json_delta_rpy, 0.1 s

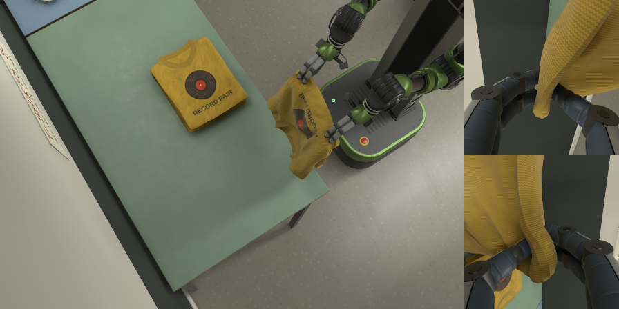R 563 -17 1193, 88 17 -45, 44 8 89, 5, tips 0 -13 144, 12 8 147, -12 11 146. L 607 201 1194, 89 0 -45, -45 0 -89, 4, tips 0 12 147, 12 -8 148, -12 -10 148. Base. Camera 1145 485 2715, -15 -26 -96, -84 54 -1

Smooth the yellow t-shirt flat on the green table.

{"right": {"position": {"x": -4.3, "y": 0.1, "z": -0.6}, "rotation": {"roll": 0.1, "pitch": -0.3, "yaw": 2.0}, "grip": 0.00}, "left": {"position": {"x": -11.1, "y": 1.8, "z": -0.4}, "rotation": {"roll": 0.1, "pitch": -0.3, "yaw": 1.8}, "grip": 0.00}}
